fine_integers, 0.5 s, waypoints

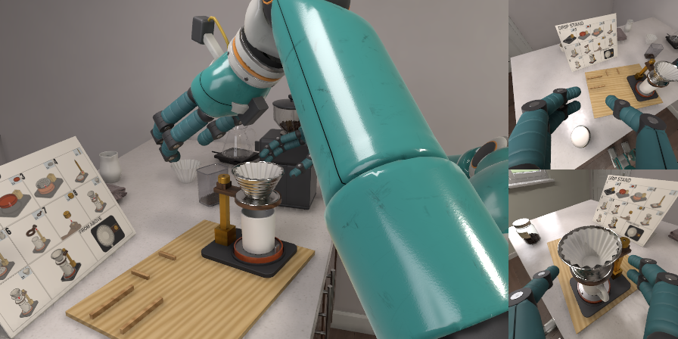R 480 -171 235, 50 71 -49, 82 -57 2, 100, tips 0 -59 145, 12 58 147, -12 58 146. L 421 283 424, 70 -25 -67, -35 -94 -2, 35, tips 0 27 145, 12 -26 147, -12 -26 146. Base. Camera 133 716 579, 40 -85 -35, -91 -42 -1
47999,-17132,23454,-21010,-11228,-12442,9997,0,-5912,14540,1152,5786,14654,-1151,5804,14638,42141,28317,42443,27173,-4972,12056,3541,0,2668,14550,1152,-2582,14653,-1151,-2584,14635,0,0,0

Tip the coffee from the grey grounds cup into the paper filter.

49865,-20929,27551,-23462,-8234,-13124,11587,0,-6711,14540,1152,6586,14654,-1151,6605,14638,42142,28350,42409,27152,-5071,12039,3555,0,2667,14526,1152,-2634,14683,-1151,-2595,14629,-16,14,1
